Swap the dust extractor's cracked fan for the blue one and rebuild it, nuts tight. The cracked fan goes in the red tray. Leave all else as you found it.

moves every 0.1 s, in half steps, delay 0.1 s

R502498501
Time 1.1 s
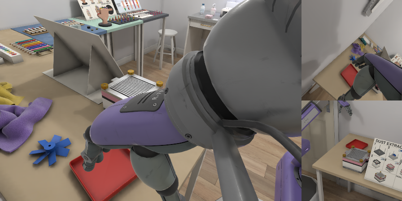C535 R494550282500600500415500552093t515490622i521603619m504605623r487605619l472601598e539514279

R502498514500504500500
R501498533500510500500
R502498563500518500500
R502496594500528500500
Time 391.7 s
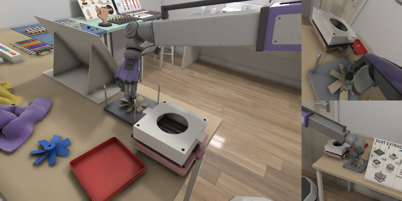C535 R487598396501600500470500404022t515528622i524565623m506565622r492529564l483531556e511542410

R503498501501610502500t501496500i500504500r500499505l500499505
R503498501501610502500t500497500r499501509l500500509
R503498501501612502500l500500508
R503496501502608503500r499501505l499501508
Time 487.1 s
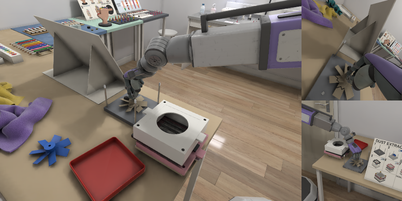C535 R487597396502600499429502571000t517543621i523554621m506546621r491530572l483531564e530540369

R503498505499408503500
R502498503499406503500
R500498504499400503500
R499498503498394501500
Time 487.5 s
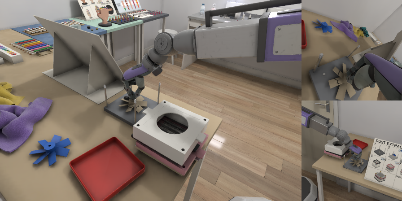C535 R487597396501600501401501511000t517543621i523554621m506546621r491530572l483531564e535540383

R499498503497392502500
R499498503497394502500
R499498503497392499500
R499500503497392499500
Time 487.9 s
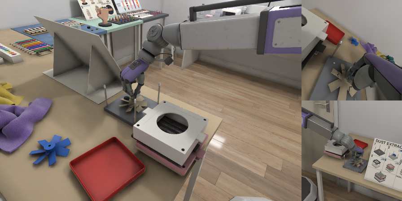C535 R487597396500600501421501438000t517543621i523554621m506546621r491530572l483531564e526540401

R499498503497392499500
R498498501499392498500
R498498501499392498500
R500498500499408498500
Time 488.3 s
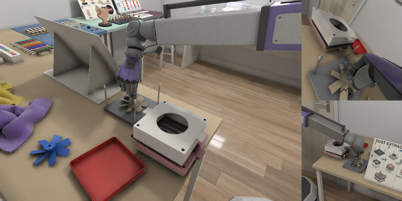C535 R487597397499600501488501401000t517543620i523554621m506547621r491530572l483531564e507541410

R500494500499446498500
R501486497499480498500
R502480499
R503478501t499505498i500497499
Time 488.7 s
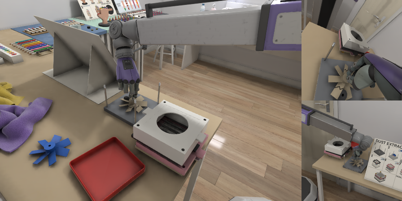C535 R487596396500600500531500405000t517543620i523554621m506547621r491530572l483531564e496540408

R503480501t498501500i500499500m500502501r500500497l501500499
R502484499l501500500
hold
hold
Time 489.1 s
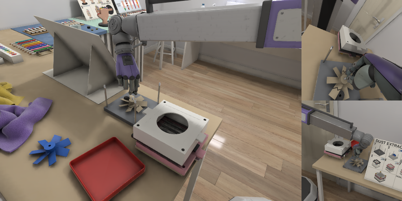C535 R487592396500600500531500405000t517543621i524554621m506548622r492530571l483531563e496537408

R503498501r500500499
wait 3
Rt499500500i500501500m500503501
Rt498492501i501507502m501511502r500500502l500500502
Rt498483501i501514502m501520502r500501503l500501505
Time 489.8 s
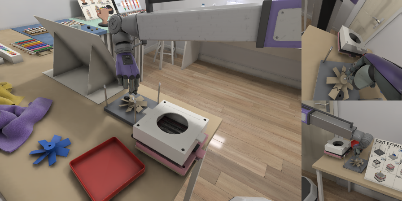C535 R487592396500600500531500405000t517543621i524555621m506549622r492530571l483531563e496537408

Rt498480501i500517502m500520501
Ri499513500m500515499r500501503l500501503
Rt500492500m500508499r499501503l500501502
Rl500501502
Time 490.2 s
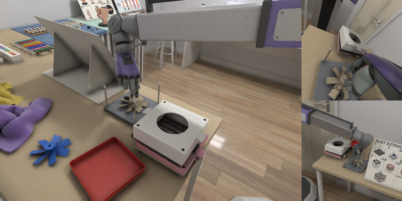C535 R487592396500600500531500405033t515524622i524572623m506571623r492531575l482531567e496537408

Rr500500502l500501502
Rr500500501l500501502
hold
hold
Rl500500501
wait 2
R503504501
R503512501
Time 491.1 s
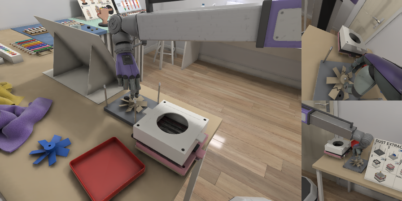C535 R487592396500600500531500405037t515521622i523574623m506573623r491532578l482532570e496537408

R503520501
R502522499
R502514499
R503506501
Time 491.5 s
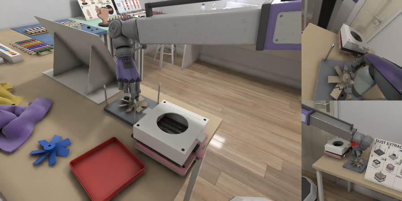C535 R487596396500600500531500405037t515521622i523574623m506573623r491532578l482532570e496541408

R503502501
hold
hold
hold
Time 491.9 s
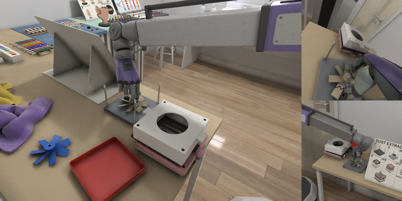C535 R487597396500600500531500405037t515521622i523574623m506573623r491532578l482532570e496542408

R502496499500504500500t500503500i500499500m500497500
R502494499500514500500i500497500
R503496501500548500500t500502500i500501501m500499500
R503498501500584500500t501507498i500498500m500497499r500499498l501500500
R504498500501602502500t500501500i500501500m500499500r500500499l500500501
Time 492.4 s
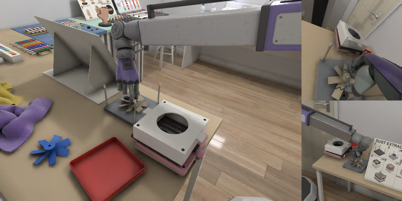C535 R487597396500600500515500401033t515524622i523572623m506571623r491532578l482532570e499541410

R504496500501606502500t500501500i500497500
R503496501499606503500t500497501l500500501
R503498501499606503500m500501500
R503498501501606502500t500499500
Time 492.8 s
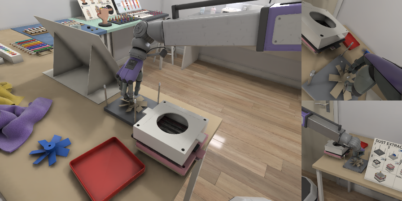C535 R487597396501600500444501417030t515526622i523571623m506570623r491532578l482532570e519541407

R503496498501606502500
R503498498501606502500
R502498499503606501500
R502496499504600502500
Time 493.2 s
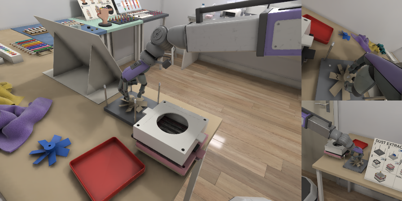C535 R487597397501600499402501481031t515525622i523570623m507571623r491532578l482532570e533540392

R502496499504596502500
R502496499503592501500
R499498498503592501500
R499498498503594501500
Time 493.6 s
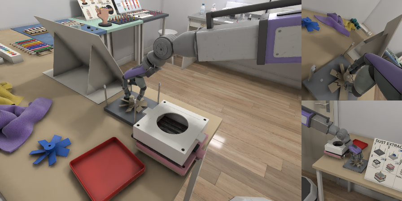C535 R487597397501600499413501550031t515525622i523570623m507571623r491532578l482532570e534540375

R500498500504598500500
R501496502503604498500
R501496502503608498500
R500498500503608498500
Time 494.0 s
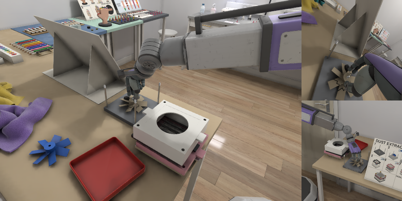C535 R487597396500600499467501594031t515525622i523570623m507571623r491532578l482532570e523540363

R500498500502608499500
R500498500501606497500
R501498502501606497500
R501498502501604497500
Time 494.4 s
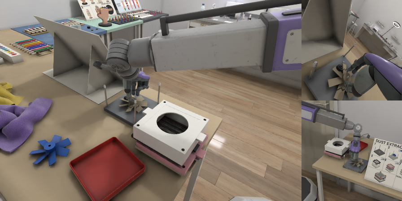C535 R487597396499600500544501590031t515525622i523570623m507571623r491532578l482532570e502541362

R501498502499604498500
R500498500499586498500
R502498499498546497500
R503498501498514497500
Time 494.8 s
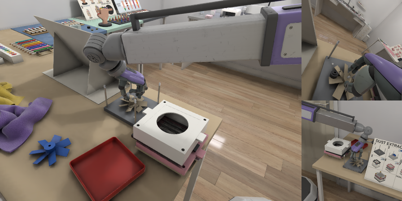C535 R487597396499600501592501539031t515525622i523570623m507571623r491532578l482532570e486541373

hold
hold
Rt500503500i500495500m500497500
Rt500505500i500494500m500495500
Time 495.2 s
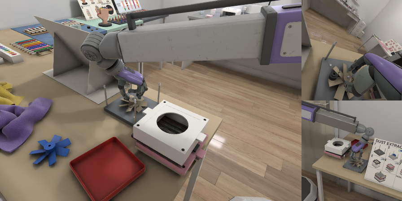C535 R487597396500600500594500533031t515525622i523570623m507571623r491532578l482532570e485542375

Ri500493499
Rt500504500i500493499m500495500
Rt500504500m500495500
hold
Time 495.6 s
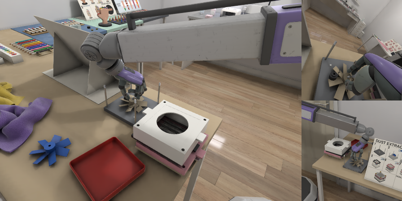C535 R487597396501600500594499533020t515529622i523562623m506566623r491532578l482532570e485542375

Rt500504500i500498499m500495500
Rt499504500i500496499m500495500
Rt499504500i500498500m500495500
Rt500504500i500501500m500495500
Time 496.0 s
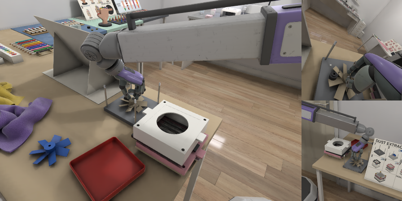C535 R487597396501600500594500533009t515535622i523557622m506559623r491532578l482532570e485542375

Rt500504500m500495500
Rt500504500i500498499m500495500
Rt500504500i500496499m500496500
Rt500502500i500497499
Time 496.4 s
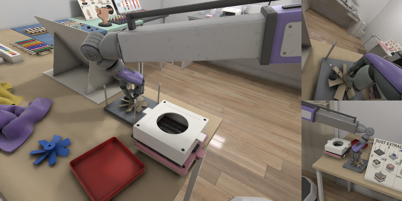C535 R487597396501600500594500533001t515539622i523557622m507553623r491532578l482532570e485542375

Rt500499500i500503501
Ri500502501
Ri500503501
Ri500498500
Ri500496499
hold
Ri500496499
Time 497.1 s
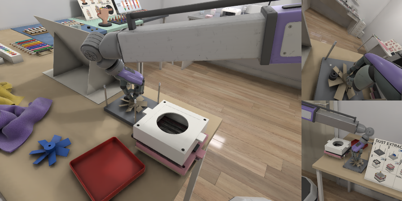C535 R487597396501600500594499533001t515538622i523556622m507552623r491532578l482532570e485542375

Rt501506498i500499500m499497499
Rt501511496i499497499m499494497r500499496l501499497
Rt501511496l502499496
R503496501501480502500r500499496
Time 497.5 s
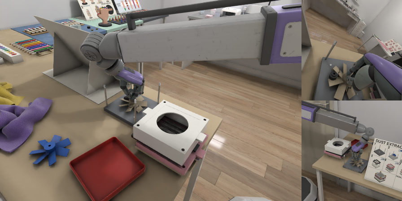C535 R487597396501600500594500533000t515541621i523552620m506548622r491531576l482532569e485542375

R505496501501440502500t501510496i500498499m500497499r500499496l502500496
R507498500500408500500t501511495i500497499m500497499r500499496l502500496
R505498501500394500500t501510496i500498499m500498499r500499496
R505498501500392500500t500505498i500501500m500501501r500499496l501500497
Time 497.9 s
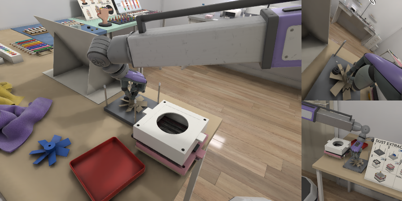C535 R487598396500600499569500572000t516542621i523550620m506545620r492530572l483531563e491541368

R505496501501392502500i500502501m500502501r500499496l500500499
R505498501501394502500r500500498l500500501
R507498503501392502500l500500503
R505498501501392502500r500501501
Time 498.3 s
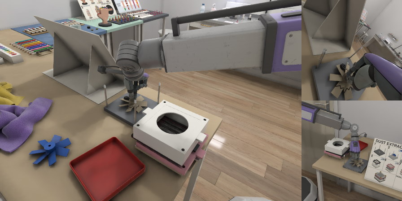C535 R487597396501600499498501600000t517542621i523553621m506546621r492529570l483531561e511540361

R504498502501392502500
R504498502499396503500l500501502
R505498504500404504500
R503498505500410504500
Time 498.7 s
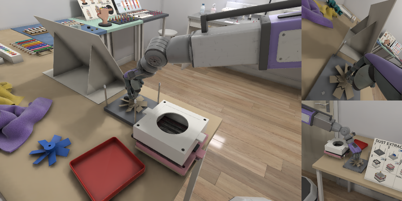C535 R487597396501600499429502570000t517543621i523553621m506546621r492530572l483531563e529540368

R503498505499408503500
R502498503498408501500
R500500504498402501500
R500500504499396503500
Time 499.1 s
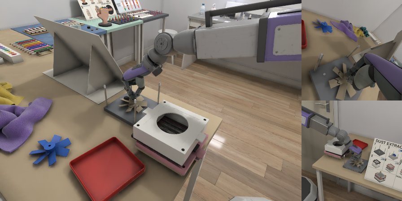C535 R487597396502600500401502511000t516543621i523553621m506546621r492530572l483531564e535540381

R500498504498392504500
R499498503497394502500l501500501
R499498503497394499500
R499500503497392499500
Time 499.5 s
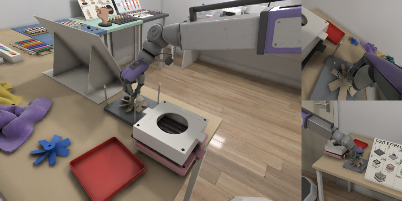C535 R487597396500600501421501439000t517543621i523553621m506546621r492530572l483531564e528540399

R498500501497392499500
R498498501497394499500
R498498501499392498500
R500500500499394498500
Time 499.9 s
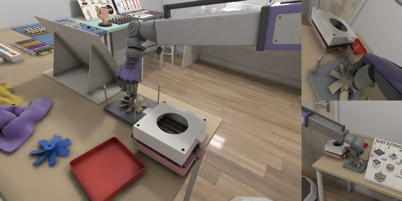C535 R487597397499600501488500401000t516543620i523553621m506547621r492530572l483531564e510541410

R499496498499424498500
R499490498499466498500
R502484499
R502480499t500504499
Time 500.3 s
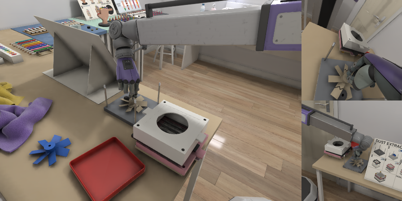C535 R487596397500600500531500405000t516543620i523553621m506547621r492530572l483531564e496541408

R502478499t500505498i500498499
R503482501t500507498i499497499m500499499r500500498l501500500
R503488501t500508497i499496499m500498499r500499497
Rr500499496l501500498
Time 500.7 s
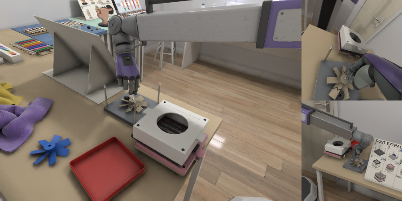C535 R487593396500600500531500405000t517544620i523554621m506548621r492530572l483531564e496538408

Rt499500500i500499500m500501501r500499496l501500497
Rl500500499
Rm500501500l501500501
Rt499498500i500502500m500504500r499500501l500500502
Rt499488501i501510502m500515502r499500503l500501506
Rt498480501i500519502m501521502
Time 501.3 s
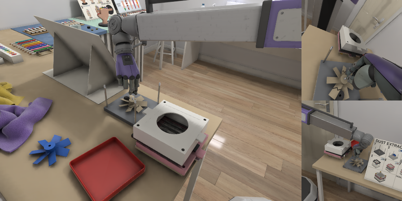C535 R487592396500600500531500405000t517543621i524554621m506549622r492529569l483531561e496537408

Rt499481501m500521501r500501503l500500504
Rr500501503l500500502
Rr500501503l500501502
Rt500498500r500501503l500501502
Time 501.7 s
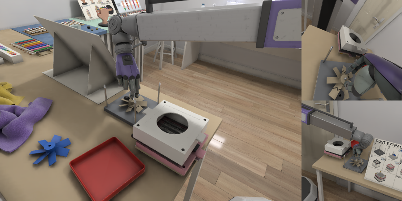C535 R487592396500600500531500405034t515524622i524572624m506572623r492530574l482531566e496537408

Rr500501503l500501502
Rl500501502
Rl500500503
hold
Rl500500502
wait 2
R503504501
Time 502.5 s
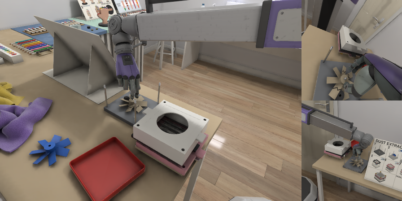C535 R487592396500600500531500405037t515522622i524573623m506574623r492531578l482532570e496537408

R503512501
R502518499
R502518499
R503514501
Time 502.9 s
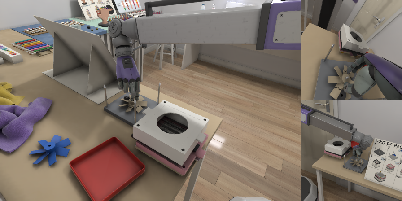C535 R487596396500600500531500405037t515522622i524573623m506574623r492531578l482532570e496540408

R503508501
hold
hold
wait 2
R503496501500504500500t500502500i500497500m500497500
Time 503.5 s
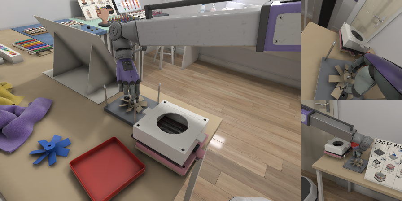C535 R487597396500600500531500405037t515522622i524573623m506574623r492531578l482532570e496542408

R503496501500514500500t500504499i500496499m500497499r500500499
R502496499500548500500t501510498i500493499m500494498r500499497l501500498
R502496499500584500500t500501500i500499500m500499500r500500499l500500501
R504496500501602502500l500500501
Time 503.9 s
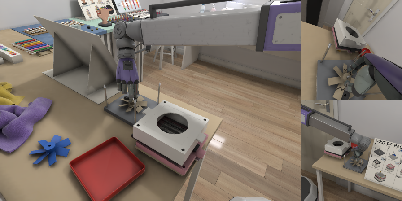C535 R487597396501600500507500400026t516528621i524568623m506569622r492531577l482532569e499542410

R504498500501604502500i500503500r500500501
R503498501499606503500
R503498501499608503500
R503496501501608502500
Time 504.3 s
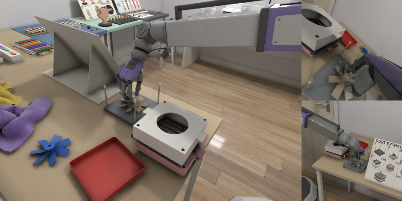C535 R487597397501600500436501423031t515524622i524570623m506571623r492531578l482532571e519541407

R503496498501608502500
R503498498501604502500
R502498499503604501500
R502496499504602502500
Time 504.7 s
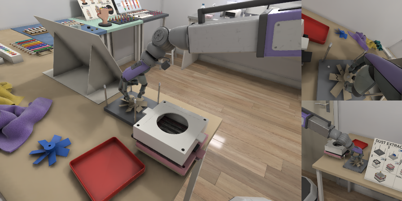C535 R487597397502600499400501490031t515524622i524571623m506571623r492531579l482532571e533540392

R502496499504594502500
R502498499503592501500
R499498498503592501500
R499496498503596501500
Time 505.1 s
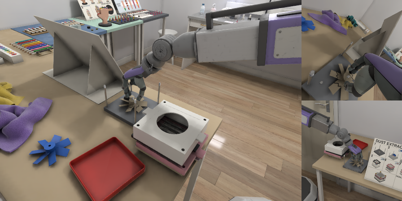C535 R487597397501600498418502557031t515524622i524571623m506571623r492531579l482532571e534540375

R500496500504600500500
R501498502503604498500
R501498502503608498500
R500496500503606498500
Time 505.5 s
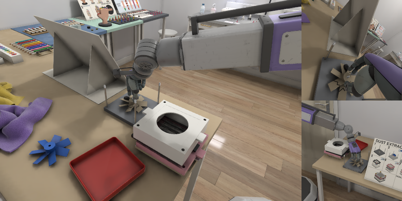C535 R487597396500600498477501597031t515524622i524571623m506571623r492531579l482532571e522540363

R500496500502606499500
R500498500502606499500
R501500502501606497500
R501498502500604496500
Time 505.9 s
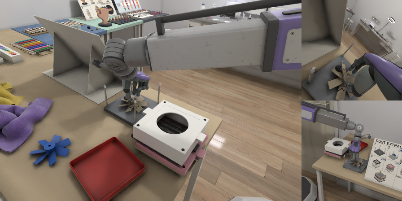C535 R487597396499600500552501585031t515524622i524571623m506571623r492531579l482532571e502541362

R501498502499604498500
R500498500499586498500
R502498499498548497500
hold
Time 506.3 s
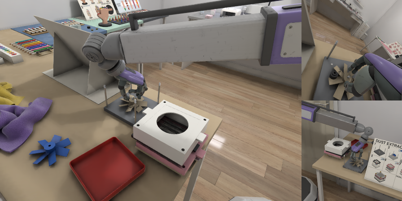C535 R487597396499600500594500535031t515524622i524571623m506571623r492531579l482532571e486541373

hold
R503498501500500500500
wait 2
Rt500504500i500498500m500496500
Rt500505500i500496500m500494500
